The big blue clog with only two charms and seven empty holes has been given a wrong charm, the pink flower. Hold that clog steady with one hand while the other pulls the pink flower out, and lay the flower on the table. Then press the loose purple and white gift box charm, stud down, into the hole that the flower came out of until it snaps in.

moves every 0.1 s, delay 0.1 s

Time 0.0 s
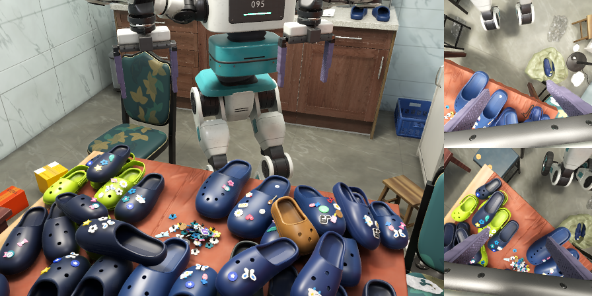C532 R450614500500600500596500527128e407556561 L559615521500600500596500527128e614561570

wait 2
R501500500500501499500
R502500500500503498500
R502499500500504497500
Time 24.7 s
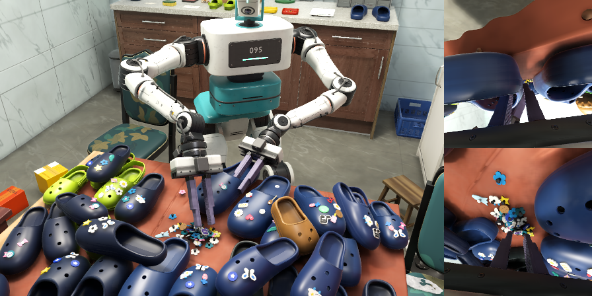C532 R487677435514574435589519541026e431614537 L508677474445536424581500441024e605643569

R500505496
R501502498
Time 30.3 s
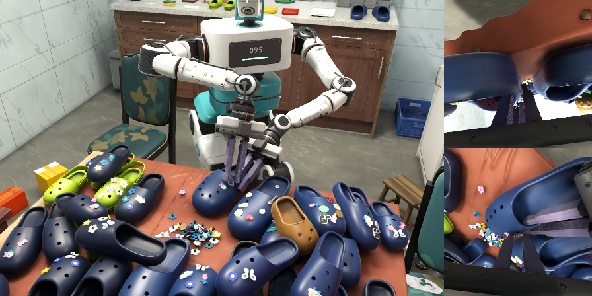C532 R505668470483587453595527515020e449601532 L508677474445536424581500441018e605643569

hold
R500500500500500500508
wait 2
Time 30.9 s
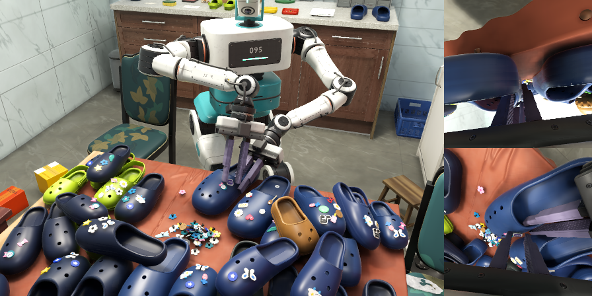C532 R505668470483587453595527515028e449601532 L508677474445536424581500441018e605643569

hold
R500499500
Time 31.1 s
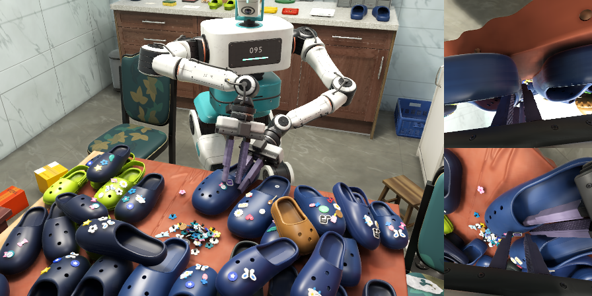C532 R505668470483587453595527515028e449601532 L508677474445536424581500441018e605643569

R502495498
R504491496501501500500
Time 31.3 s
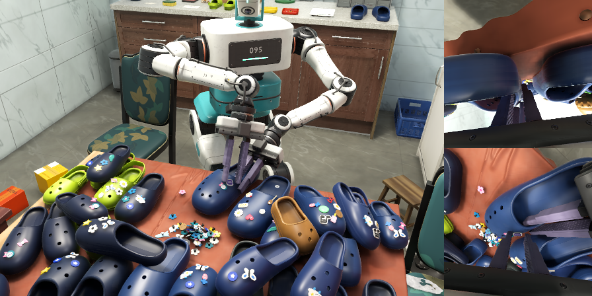C532 R505668470483587453595527515028e449601532 L508677474445536424581500441018e605643569

R503494497505501502500
R501499498509501504473
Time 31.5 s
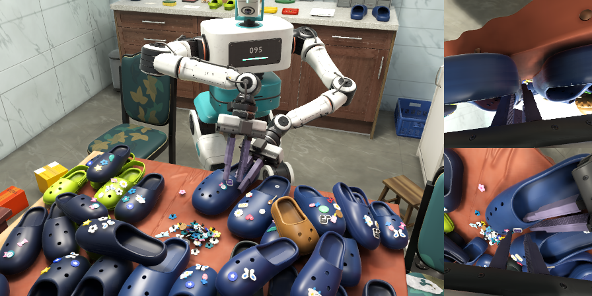C532 R506666469482587455595527514028e450601532 L508677474445536424581500441018e605643569

R499502498512502505500
R499502498513502505500
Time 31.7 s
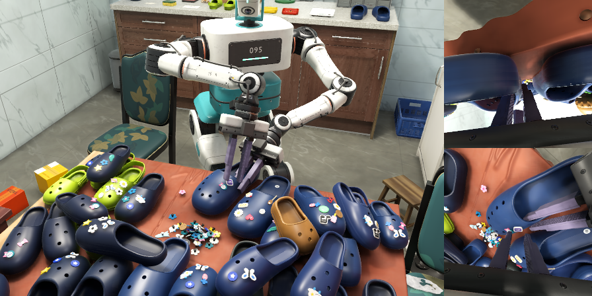C532 R506666468479590462594529516028e454601532 L508677474445536424581500441018e605643569

R499502498513501505500
R499502498512501505500
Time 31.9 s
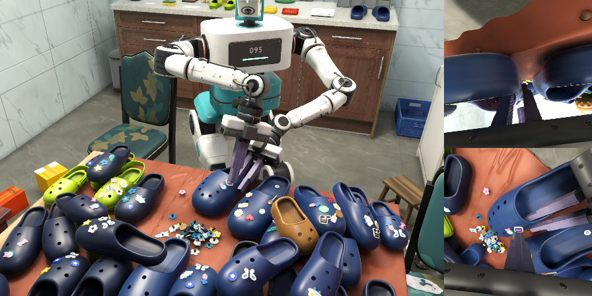C532 R506666468475593472594531518000e460601531 L508677474445536424581500441018e605643569

R500501499509501504500
R500501499505501503500
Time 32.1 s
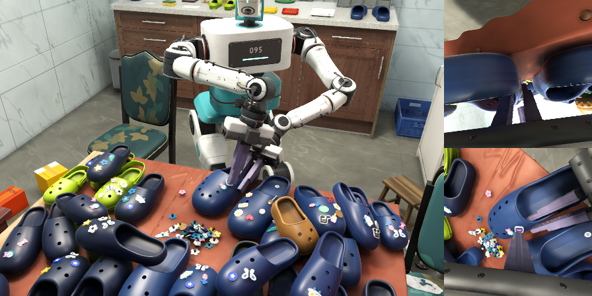C532 R505666468472594479593532519000e467603530 L508677474445536424581500441018e605643569

R500500499502501502500
hold
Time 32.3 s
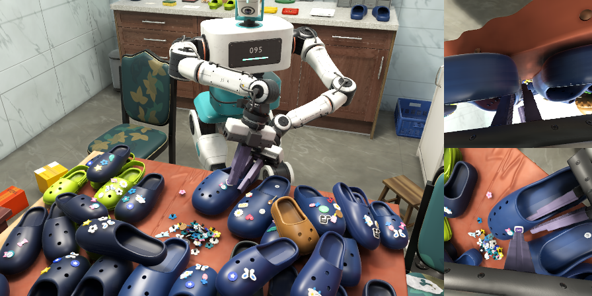C532 R505667468470594484592533520000e471604530 L508677474445536424581500441018e605643569

hold
hold
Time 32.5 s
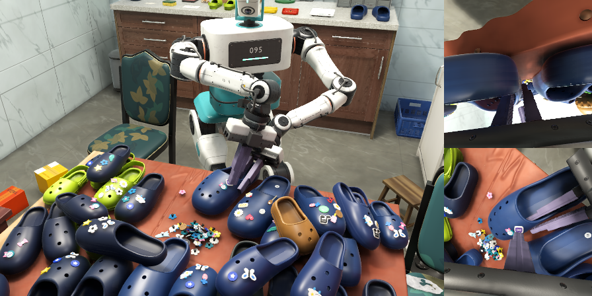C532 R506667468469594485592534520000e472604530 L508677474445536424581500441018e605643569

R498503501
R497506502
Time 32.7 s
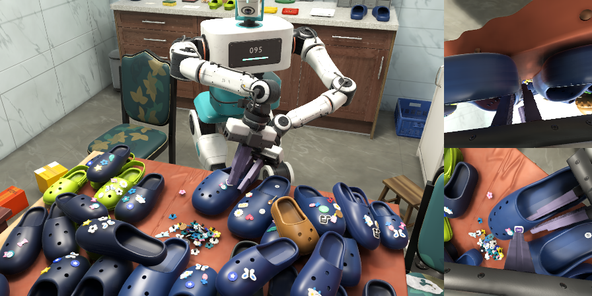C532 R505667468469594485592534520000e472604530 L508677474445536424581500441018e605643569

R497507502
R497507501
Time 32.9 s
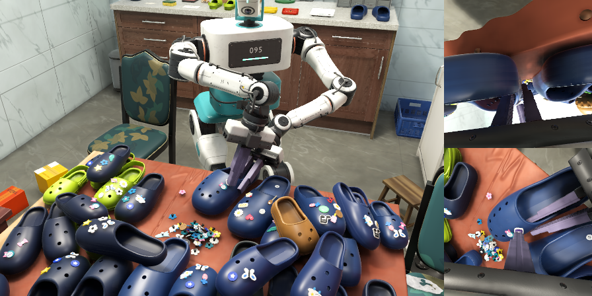C532 R505668468469594484592534520000e471604530 L508677474445536424581500441018e605643569

R497509501
R496512502
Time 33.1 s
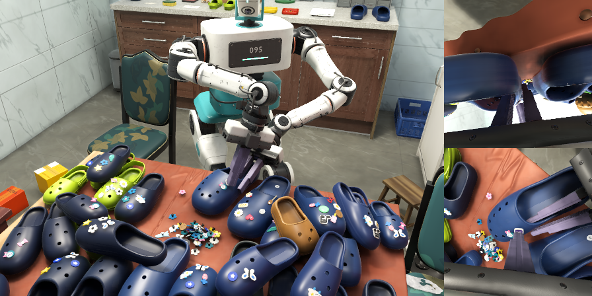C532 R505668468469594484592534520000e470604530 L508677474445536424581500441018e605643569

R495514502501500500500
R495515502
